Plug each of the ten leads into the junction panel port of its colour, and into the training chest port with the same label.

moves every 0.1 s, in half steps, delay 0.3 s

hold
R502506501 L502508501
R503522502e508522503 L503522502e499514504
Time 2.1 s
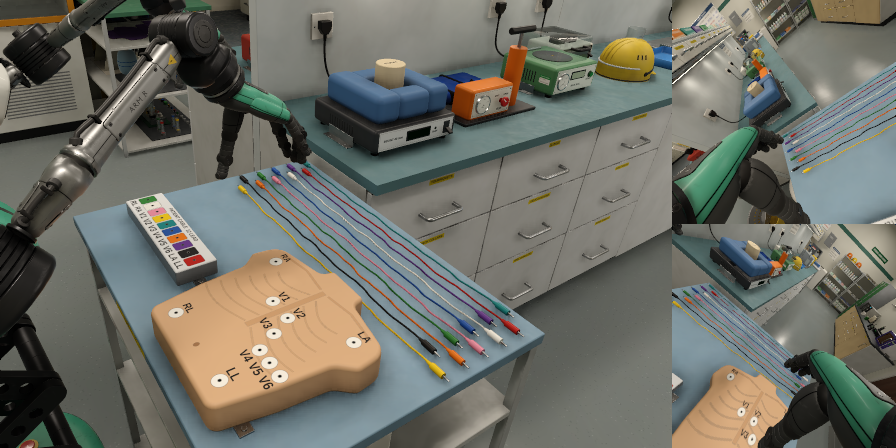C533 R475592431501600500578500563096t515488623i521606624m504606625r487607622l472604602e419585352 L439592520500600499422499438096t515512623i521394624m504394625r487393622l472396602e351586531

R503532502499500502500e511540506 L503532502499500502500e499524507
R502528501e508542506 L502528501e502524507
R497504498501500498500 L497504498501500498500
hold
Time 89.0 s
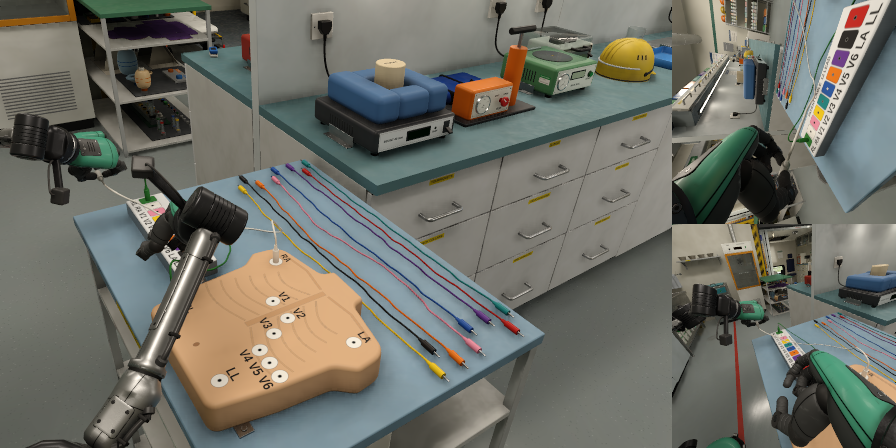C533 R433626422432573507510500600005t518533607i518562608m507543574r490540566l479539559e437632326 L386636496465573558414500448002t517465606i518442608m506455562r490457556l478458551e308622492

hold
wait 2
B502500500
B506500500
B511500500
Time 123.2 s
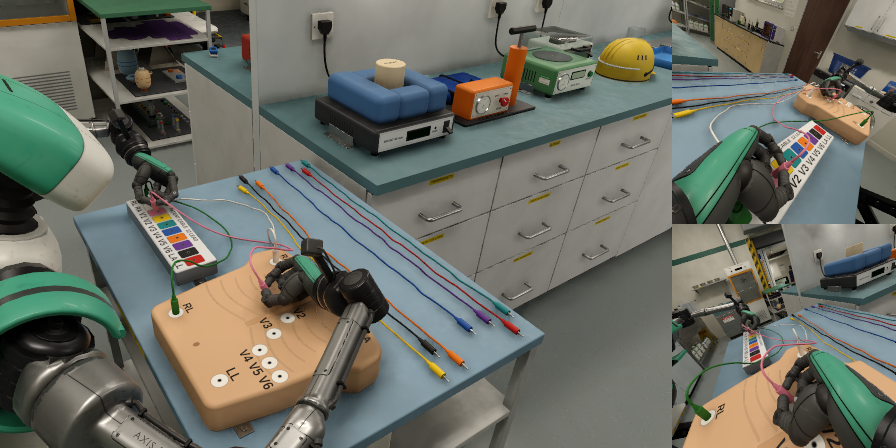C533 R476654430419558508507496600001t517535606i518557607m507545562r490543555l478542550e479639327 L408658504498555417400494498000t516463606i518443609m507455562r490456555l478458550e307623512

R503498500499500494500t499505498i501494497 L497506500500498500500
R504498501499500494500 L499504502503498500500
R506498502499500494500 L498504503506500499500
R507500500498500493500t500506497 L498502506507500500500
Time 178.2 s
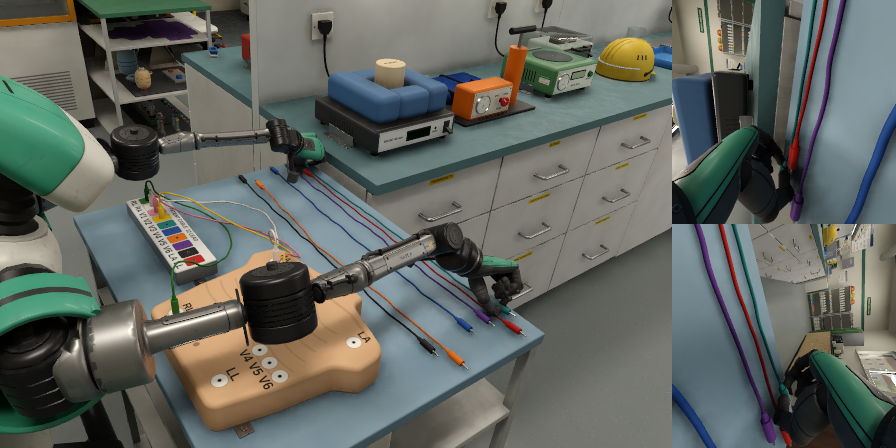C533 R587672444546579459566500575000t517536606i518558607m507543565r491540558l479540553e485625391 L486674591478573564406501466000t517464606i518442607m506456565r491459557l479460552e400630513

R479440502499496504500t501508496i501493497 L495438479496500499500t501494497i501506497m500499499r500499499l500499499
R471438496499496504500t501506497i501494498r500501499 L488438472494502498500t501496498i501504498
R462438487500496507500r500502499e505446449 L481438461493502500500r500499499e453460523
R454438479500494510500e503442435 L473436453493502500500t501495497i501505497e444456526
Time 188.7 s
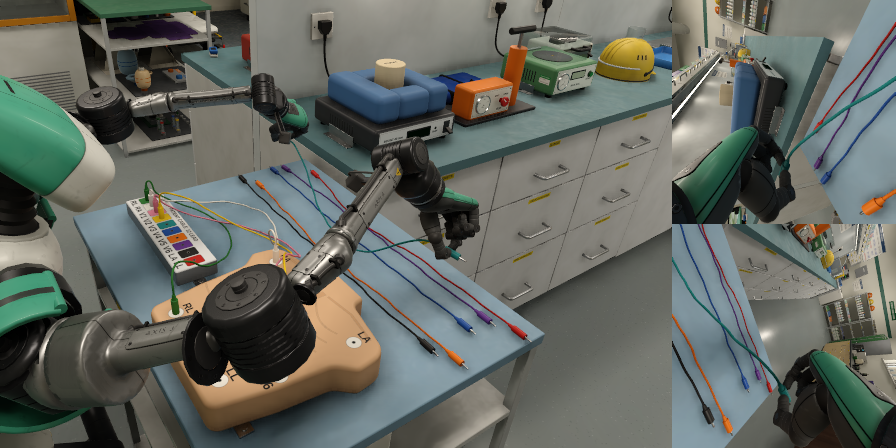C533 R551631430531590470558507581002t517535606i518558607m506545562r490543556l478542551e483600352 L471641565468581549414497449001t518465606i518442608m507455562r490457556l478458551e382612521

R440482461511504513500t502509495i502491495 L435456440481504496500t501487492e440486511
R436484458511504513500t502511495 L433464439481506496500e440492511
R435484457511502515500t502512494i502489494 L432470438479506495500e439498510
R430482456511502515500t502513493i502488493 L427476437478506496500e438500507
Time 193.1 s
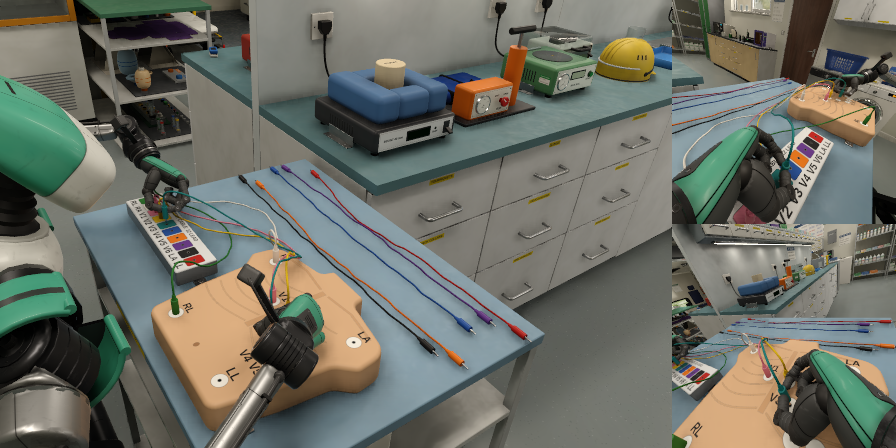C533 R481651411448565555572498570001t517535607i518558608m506545562r490544556l478542551e444641298 L416657495500566425400502501001t518465607i518442608m507455562r490457556l478458551e310630515

L498500499498500499500
hold
R500502500 L498500499500500497500
L500502500
R498502499 L500504500
R498502499 L500504500
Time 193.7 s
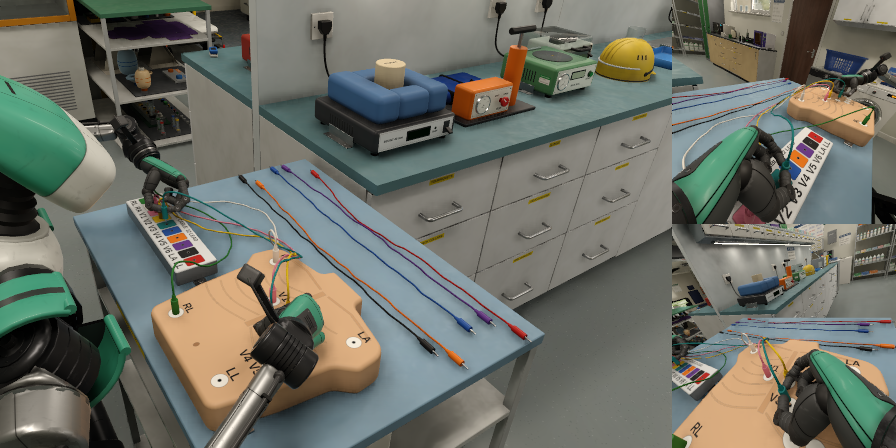C533 R481651411448565555572497570001t517535607i518558608m506545562r490544556l478542551e444641298 L416657495500566425400502502001t518465607i518442608m507455562r490457556l478458551e310630515

R500504500 L498504499
L498504499
R501502498 L500504500
R502502497 L500504500
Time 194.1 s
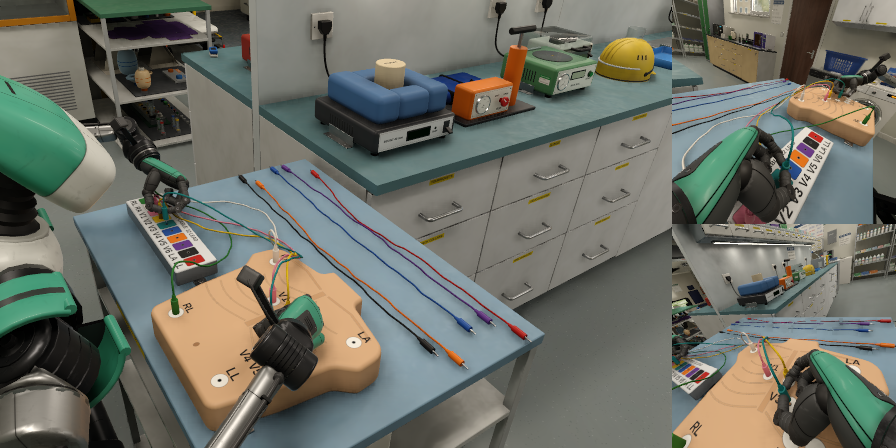C533 R481652411448565555572497570001t517535607i518558608m506545562r490544556l478542551e444641298 L416658495501566425400503502001t518465607i518442608m507455562r490457556l478458551e310630515

R502504497
R502504497 L500502500
L500502500
Rt501507496i501493496
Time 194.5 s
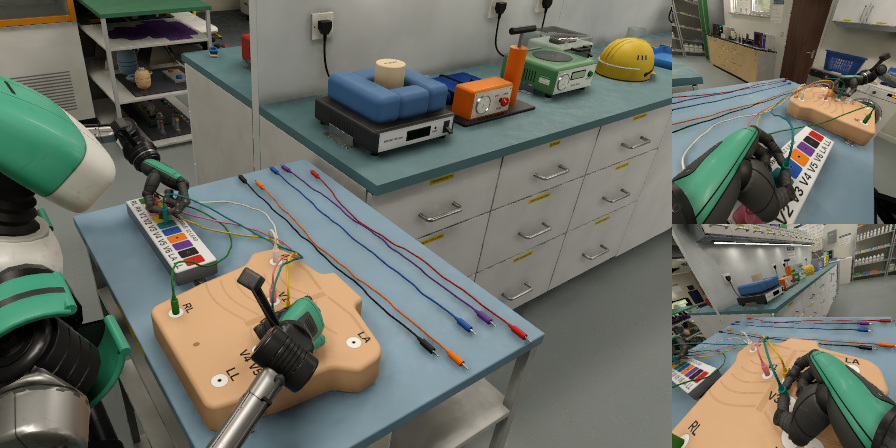C533 R482652411448566555572497570001t517535607i518558608m506545562r490544556l478542551e444641298 L416659495501566425400503502001t518465607i518442608m507455562r490457556l478458551e310630515

R500500500t501509495i502492495
Rt501510495i502491495
Rt501512494i502490494
Rt500507496i500494496
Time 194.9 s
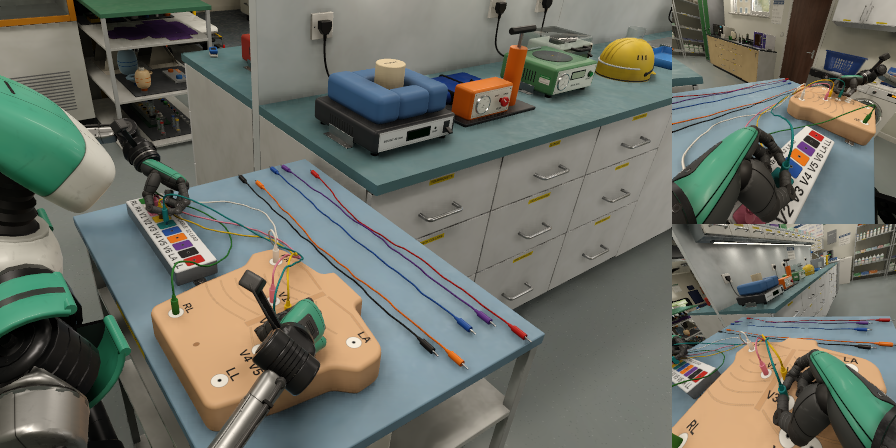C533 R482653410448565555572497570001t517535607i518558608m506545562r490544556l478542551e444641298 L416659495501566425400503502001t518465607i518442608m507455562r490457556l478458551e310630515

Rt500506497i500495497
Ri501495497
hold
hold
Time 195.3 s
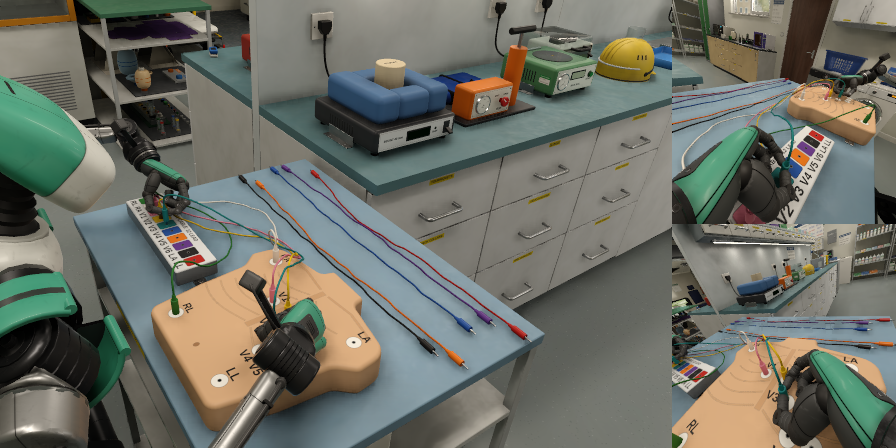C533 R482653410448565555572498570001t517535607i518558607m506545562r490544556l478542551e444641298 L416659495501566425400503502001t518465607i518442608m507455562r490457556l478458551e310630515

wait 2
L498502499
R500502500t500508496i501493496 Lt502482489i504517489m500500501
Ri502492496 Lt502481488i504518488
Rt501510495i502491495 L500502500
R500502500t501512494i502489494 L500504500t502480488
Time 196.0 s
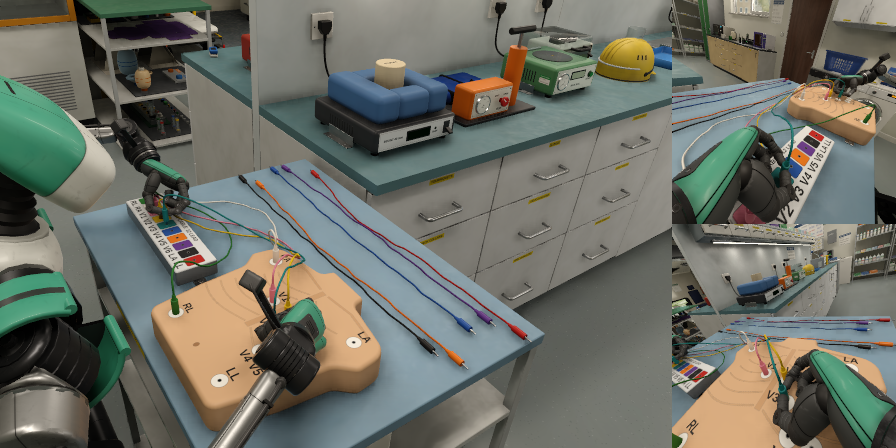C533 R482653410448565555572498570001t518535607i518558607m506545562r490544556l478542551e444641298 L416659495501566425400503501001t518465607i518442608m507455562r490457556l478458551e310630515

R500502500t501514492i502488492
R500504500t501516491i502486492
Rt501517489i503485490
Rt501519488i502483489 L500504500
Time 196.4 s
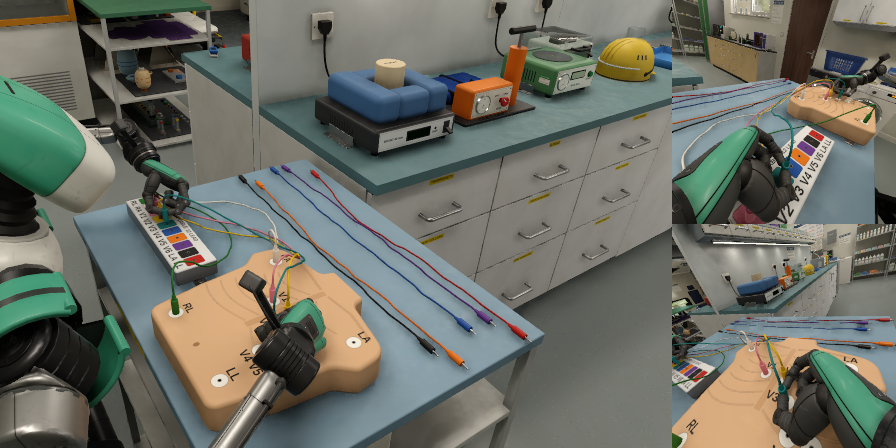C533 R482653410448565555572497570001t518535607i518558607m506545562r490544556l478542551e444641298 L416659495501566425400504501001t518465607i518442608m507455562r490457556l478458551e310630515

L500506500
R500504503 L500506500
R502506501t503519488 L500506500
L500506500
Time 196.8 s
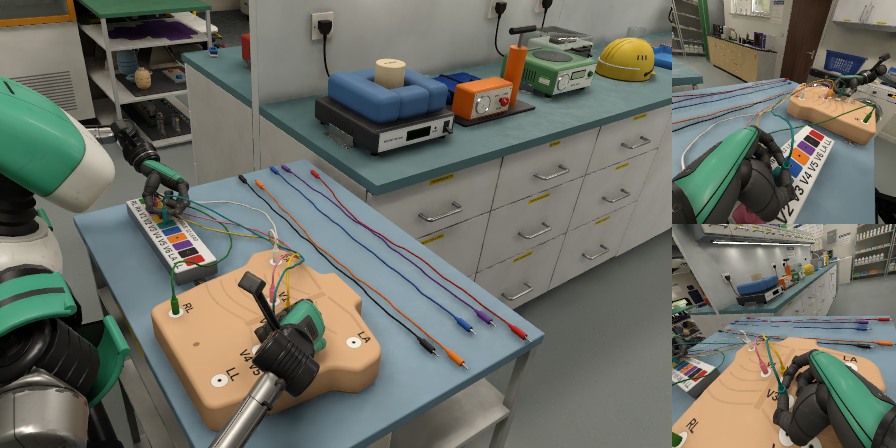C533 R482653410448565555572497570001t517536606i520558608m506545562r490544556l478542551e443641298 L416660495501566425400504501001t518465607i518442608m507455562r490457556l478458551e310630515

R500506500 L500506500
hold
R500506500
hold
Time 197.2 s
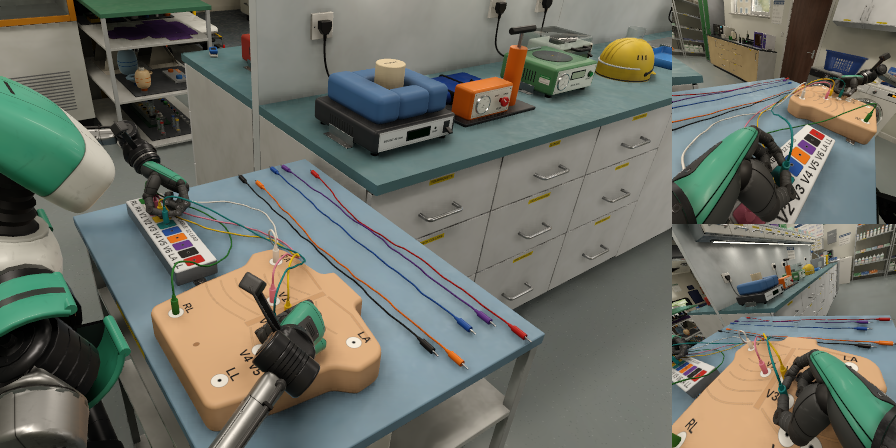C533 R482654410448565555572497570001t517536607i519558608m506545562r490544556l478542551e443641298 L416660495501566425400504501001t518465607i518442608m507455562r490457556l478458551e310630515

hold
hold
hold
hold
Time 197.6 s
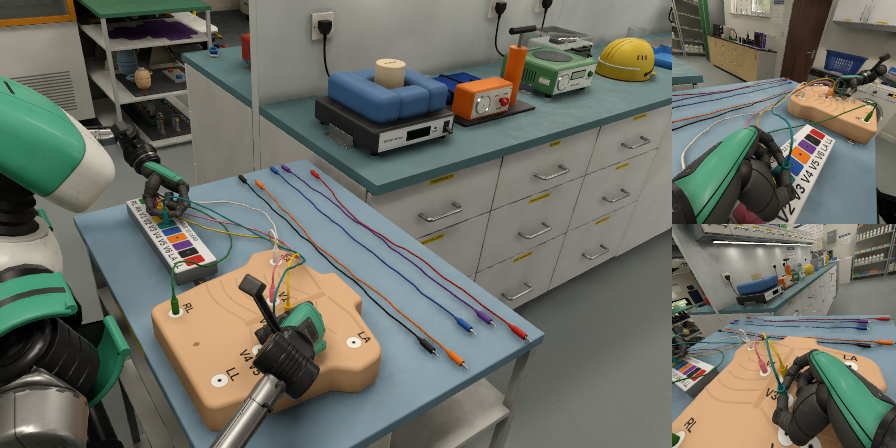C533 R482654410449566555572497570001t518536607i519558608m506545562r490544556l478542551e443641298 L416660495501566425400504501001t518465607i518442608m507455562r490457556l478458551e310630515

hold
L500500500
hold
hold
hold
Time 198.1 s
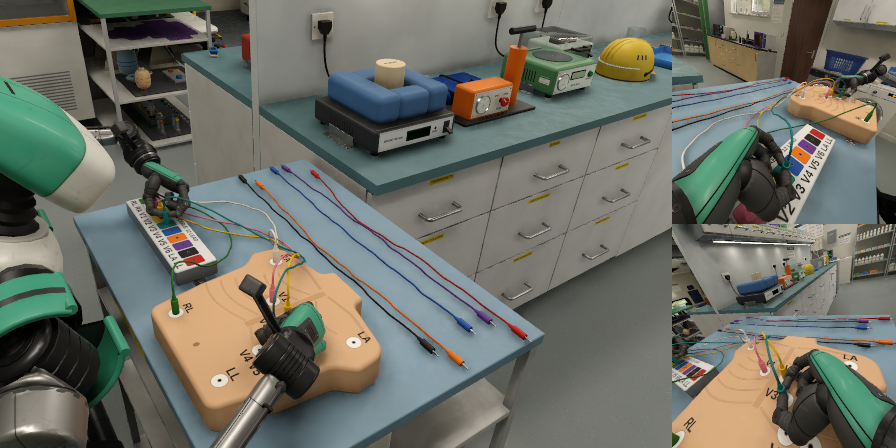C533 R482654410448566555572497570001t519536607i519558608m506545562r490544556l478542551e443641298 L416660495501566425400503501001t518464607i518442608m507455562r490457556l478458551e310630515

L500500500
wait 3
Rt501515491i502486491
Rt500506497i500494497 Lt501484490i503515490m500501502r500501501l500501501
Rt500499500i500501500 Lt500494496i501506496m500502507r500502505l500501503
Lt499501499i499498499m499500508r500501506l501503506
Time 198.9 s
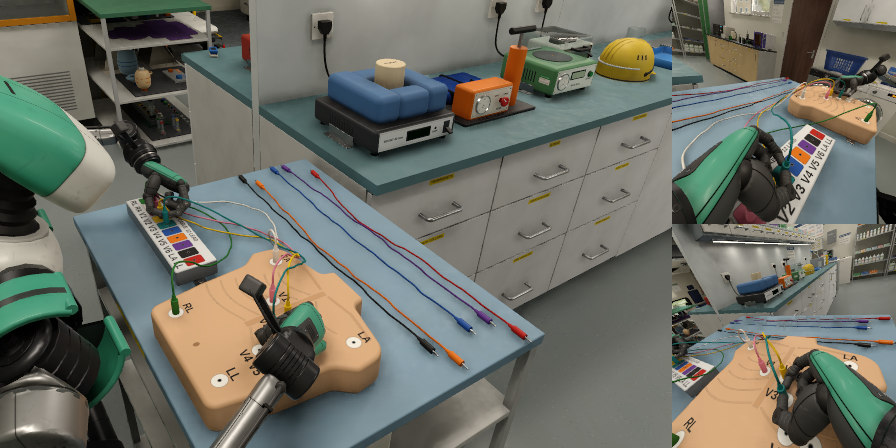C533 R482654410448566555572497570001t519536607i519558608m506545562r490544556l478542551e443641297 L416660495501566425400503501001t518464607i518442608m507455562r490457556l478458551e310630515

Rt500498500i500502500 Lt499502500i499497500m499501510r500501504l501501505
R499500502 Lt499503500i499497500r500500502
R500496500498500499500i500501500 L500498500502500501500i500498500m500500506r500500502l500500502
R508478493489500495500 L500480507510500503500t500501500i500500499r500500502l500500503
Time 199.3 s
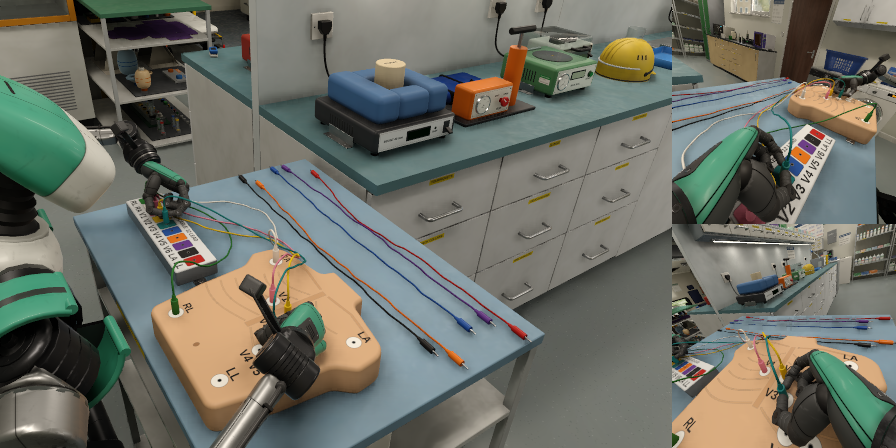C533 R482655410448566555572497570002t519535607i519559608m506545562r490544556l478542551e443641298 L416660495501566425400503501001t518465606i518442608m506456568r490459560l478460554e310630515

R512458487483500490500i500501500m500499503r500499502l500499501 L499462514518498506500i500501500r500500502
R511464488487500491500m500499506r500496504l501497503 L499468512516498505500r500500502
Rt499500500r500499505l500499504 Lm500500499
Ri499500500m500500506r500499503l500499503 Lt500499500m500500498r500501501
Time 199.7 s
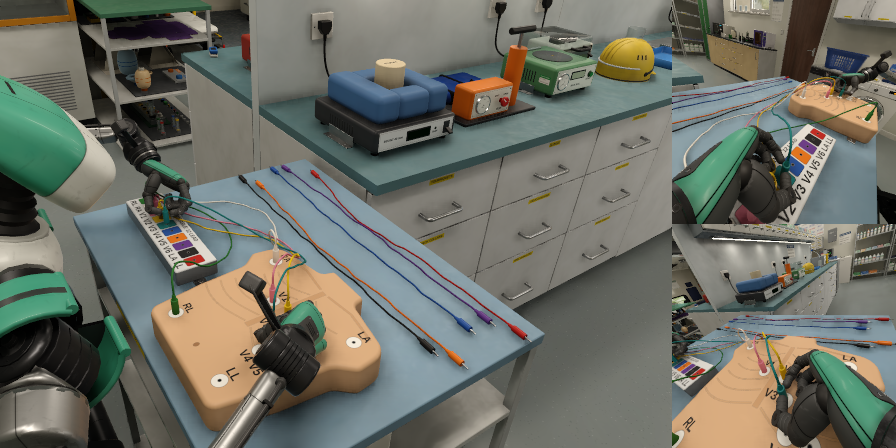C533 R483653410450568553571499570004t518534606i519560608m506545562r490544556l478542551e444640298 L416659496500568427400502502005t517467606i518438608m506456576r490459563l478461558e310630515

Rt499502500i499498500m500499507r500499507l501499506 Lt500498500i500503500r500501501
Rt500502499i500498499l501499505 Lt500499499i500502499
Rt501508496i501493496m500500501r500500502l501500502 Lt501493497i502507497m500500498r500500499l501500499
Rt500502500i500497500m500500501r500501501l500500501 Lt500497500i500502500m500500499r499500500l500501500
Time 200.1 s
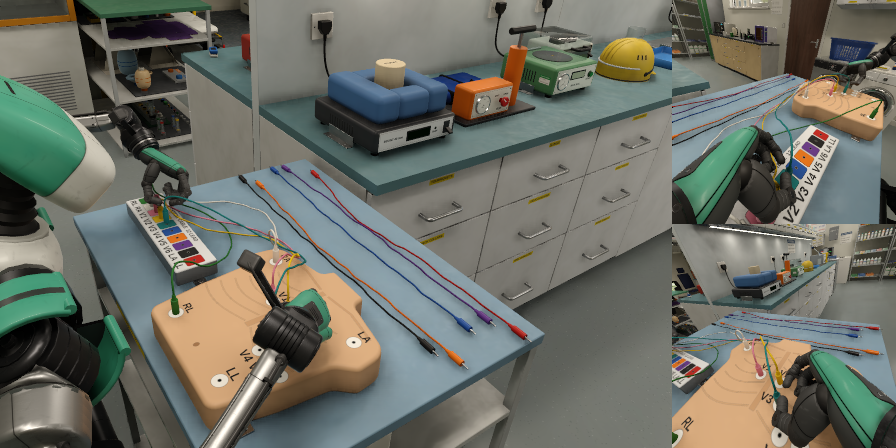C533 R484649408453573549571500570004t518533606i519561608m506544569r490541560l478540555e446639298 L416655498499573432400500501004t517467606i518439608m506456575r490459565l478460560e310630515

Rt501504498i501495498m500500499r500501499l500500499 Lt501496498i501505498m500500499r500500499l500500499
Rt500496502i500501502m500500501r500500501l500500501 Lt499503501i499499501m500500501r500500501l500500501
Rt500499500i500499500 Lt500501500i500502500l501500500
Rt500506497i501493497m500500498r500500498l500501498 Lt500493497i501507497m500500498r500500498l501500498
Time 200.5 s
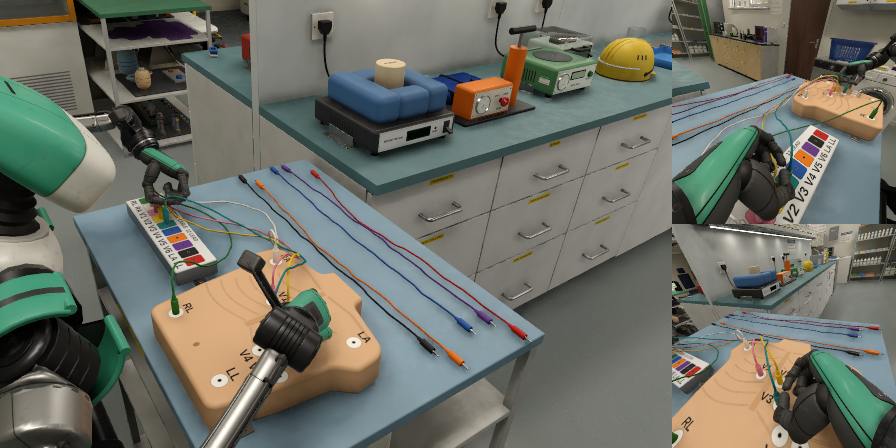C533 R484649408452573549571500570000t518538605i519556606m507543574r490540565l479539559e446639298 L416655498499573432400500501000t518462605i519444607m506456573r490460566l479461559e311630515

Rt499500501i499501501m499500500r499500500l501500500 Lt500500501i500500501m500500501r500501500l500501500
Ri499504502r500500501l500500501 Li499496502m500500501r500500501l500500501
Rt500497502 Lt500503502
R497498500 Lt500501501
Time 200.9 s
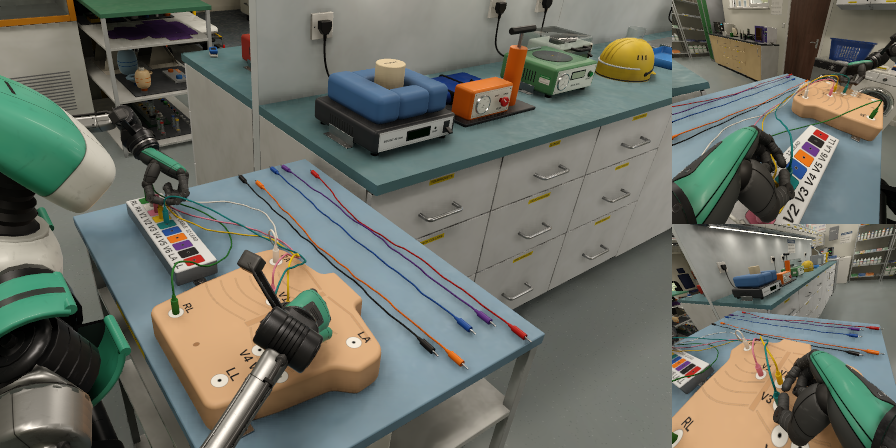C533 R484649408452573549571500570000t518539604i519553606m507543574r490540565l479539559e446639298 L416655498499573432400500501000t518461604i519447606m506457573r490460565l479461559e311630515

R490500507 L501498491
R484502515 L500500483
R488510513 L501508486
R494518505 L501518496
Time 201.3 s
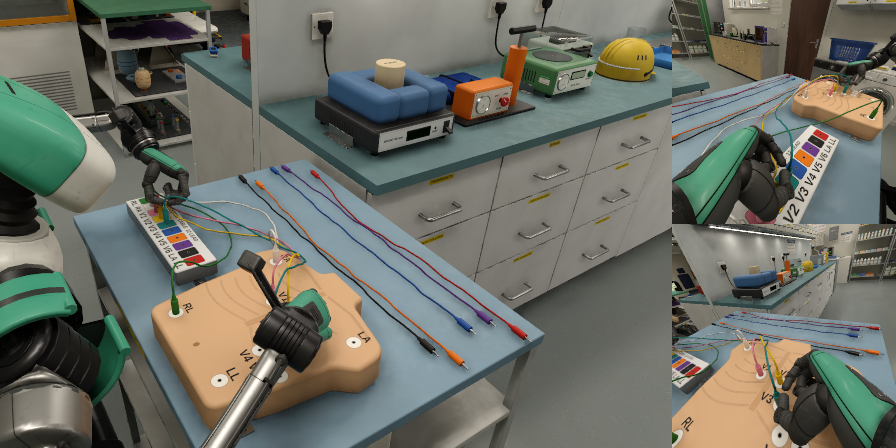C533 R484649408452573549571500570000t518537606i519557608m506543574r490540566l478539560e446639298 L416655498499573432400500501000t518463606i518444608m506457574r490460566l479461560e311630515

R497520500 L500522500
R500522500 L500524500
R502528501t498500501 L500526500t498500501
R502530501t498502500i500500501 L502526501
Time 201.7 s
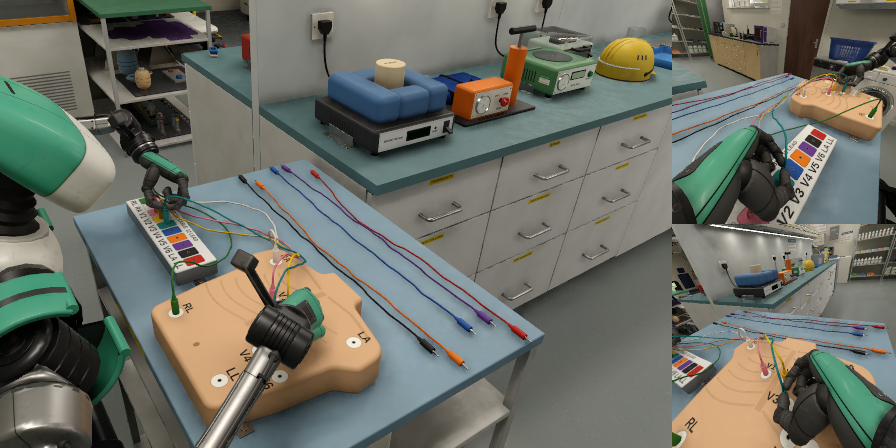C533 R482650410453573549572499570000t519537606i519556607m506543574r490540566l478539560e446638298 L416657495500573432400500501000t519463606i519444607m506457574r490460566l479461560e310629515

Rt499505498i501496499m500500498r500500497l501500498 Lt498499500i500501500r500500499
R499524502t499510496i501491497m501500497 L502524501t499495498i501505498m500500498r500500497l500500498
Rt499516492i502485493m501500497r500500497l501500497 Lt499489495i501510496m500500497
Rt500520488i503481490m500500497r500500497 Lt500483491i503516492m500500497r500500497l501500497
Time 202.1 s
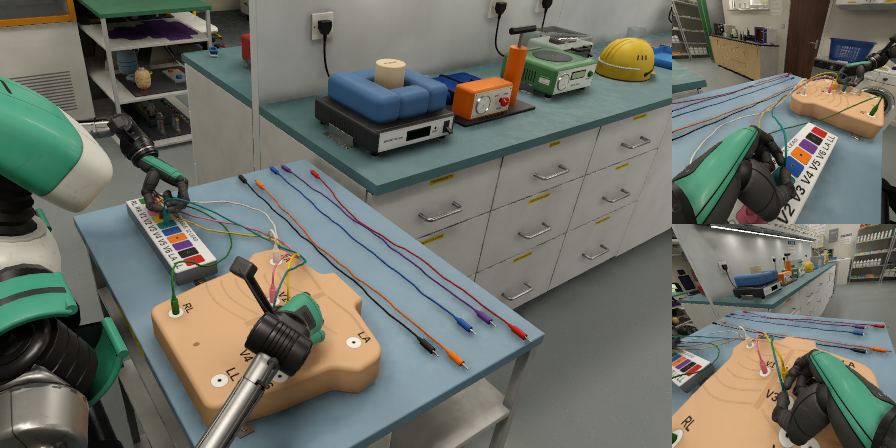C533 R482652410453573550572498570000t520538605i519557606m506543574r490540566l478539560e446638298 L416659495501573432400501501000t520463605i519443606m506457574r490460566l479461560e310629515

R500522503t500517490i503484492l500500498 Lt500480489i503518491m500500498
R500512503t499506497i500493498m500500501r500500501l500500501 L500512500t499485493i502514494
R500502503t500499500i499500500 L500502500t498495499i500504500m500500502r500500502l500500502
R499494502t500498500i500501500 L501494498t497504501i499496502m500500504
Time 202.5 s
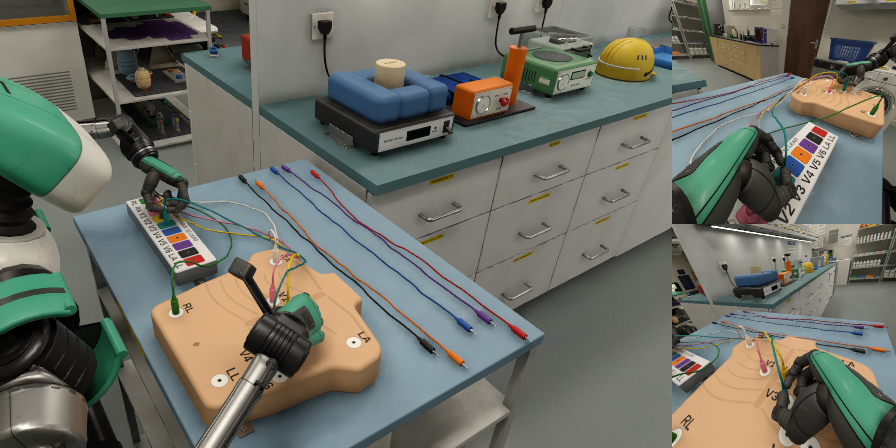C533 R482652410453573550572498570000t521538604i520558605m506543570r491540562l479539556e446638298 L416659495500574432400501501000t521463604i519443605m506456571r490460563l479461557e310630515

R501482498499500502500i500502500 L501484498t496506502i498494502r500500502
R507462490494502495500e512498507 L500464510508498503500t496506501i498493502r500500502l500500502
R517448483487502488500t499497501i500502501m500500501r500500501l500500501 L500448524516494505500t499503501i499497501l500500501
R532444476480502483500t498497501i499502502m500500502r500500502 L504442542525490506500
